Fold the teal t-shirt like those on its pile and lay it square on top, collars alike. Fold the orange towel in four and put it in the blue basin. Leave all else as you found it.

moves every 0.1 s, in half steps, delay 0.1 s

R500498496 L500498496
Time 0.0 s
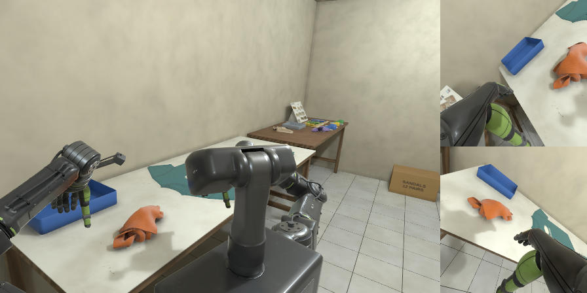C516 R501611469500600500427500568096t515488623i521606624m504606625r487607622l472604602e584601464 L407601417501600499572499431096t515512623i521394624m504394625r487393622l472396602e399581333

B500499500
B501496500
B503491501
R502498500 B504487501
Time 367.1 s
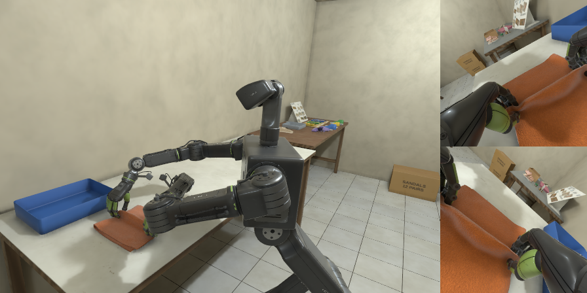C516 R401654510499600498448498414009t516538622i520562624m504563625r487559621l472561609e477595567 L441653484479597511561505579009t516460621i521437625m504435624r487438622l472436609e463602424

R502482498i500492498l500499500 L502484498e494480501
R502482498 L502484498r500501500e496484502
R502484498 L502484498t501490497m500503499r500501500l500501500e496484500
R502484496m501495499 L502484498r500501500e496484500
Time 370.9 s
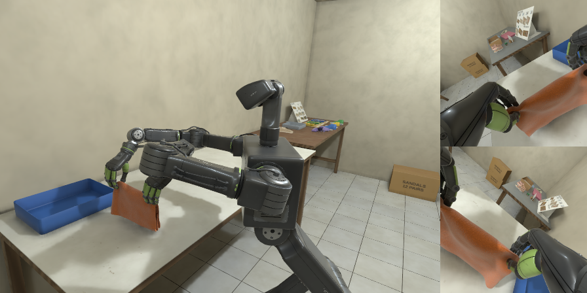C516 R401620510499600497448497414008t516538623i520561625m504562625r487557622l472558609e477580570 L441620484480597511560504580008t516460622i521438625m504436625r487442622l473440609e461560425

hold
hold
hold
hold
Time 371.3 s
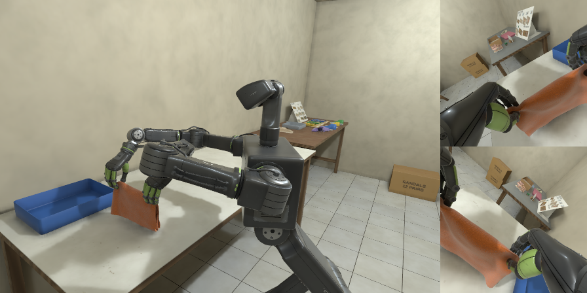C516 R401620510499600497448497414008t516538623i520561625m504562625r487557622l472558609e477580570 L441620484480597511560504580008t516460622i521438625m504436625r487442622l473440609e461560425

hold
hold
hold
hold
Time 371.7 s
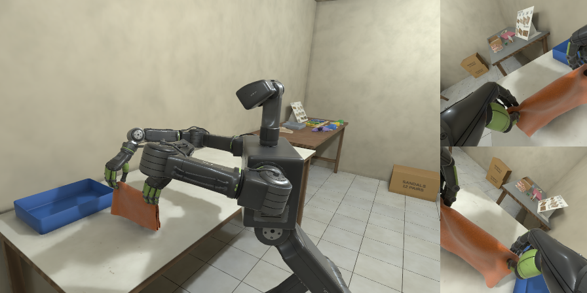C516 R401620510499600497448497414008t516538623i520561625m504562625r487557622l472558609e477580570 L441620484480597511560503580008t516460622i521438625m504436625r487442622l473440609e461560425

hold
hold
hold
hold
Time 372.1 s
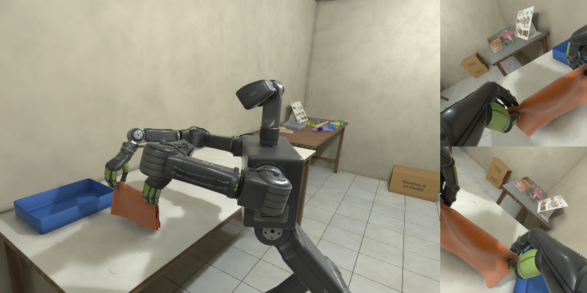C516 R401620510499600497448497414008t516538623i520561625m504562625r487557622l472558609e477580570 L441620484480597511560503580008t516460622i521438625m504436625r487442622l473440609e461560425

hold
hold
hold
hold
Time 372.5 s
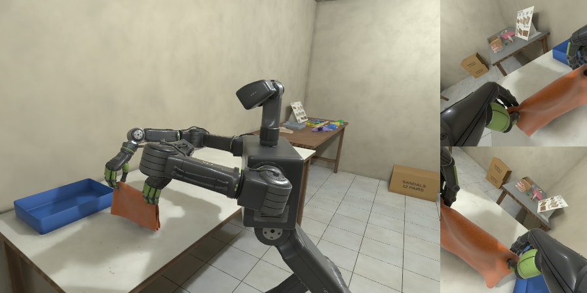C516 R401620510499600497448497414008t516538623i520561625m504562625r487557622l472558609e477580570 L441620484480597511560504580008t516460622i521438625m504436625r487442622l473440609e461560425

hold
hold
R504496496500504502500 L501496490500504500500
R507496493500508502500 L500496482500508500500e502484482
R511494489500514502500 L497496472500512502500e505470472
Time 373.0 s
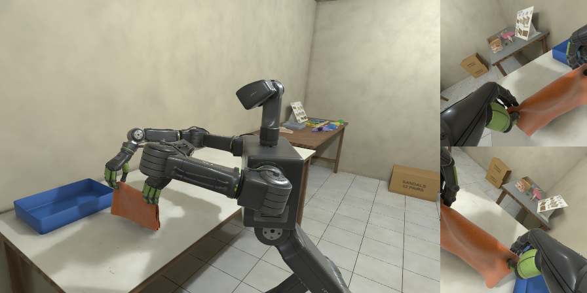C516 R401620510498600497448496415008t516538623i520561625m504562625r487557622l472558609e477580570 L441620484480597511561503579008t516460622i521438625m504436625r487442622l473440609e461560424

R514494485498516502500 L496496463500516502500e503478456
R516494482498520502500 L495496455498520500500e502486444
R516496480498522500500 L493496451498522502500m501504499
R518494480498522502500 L492496449498524502500
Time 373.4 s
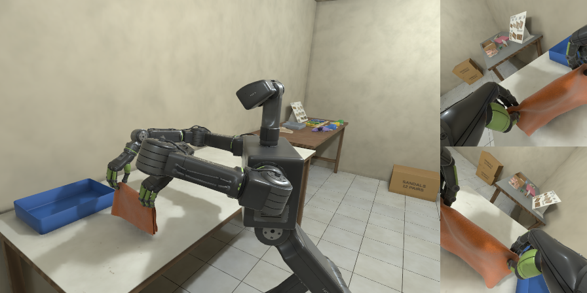C516 R403620507497600496438495422008t515539623i520561625m504562626r487557622l472558609e479579573 L440620476481597513570504571008t516460622i521438625m504436625r487442622l473440609e462555415

R520496480498524502500i500491497 L491496451498524502500
R521494478498524502500 L491494453500522502500t500488496
R521494478498524502500 L491496453500522502500
R521496476498524502500 L489496453498524502500r500501500
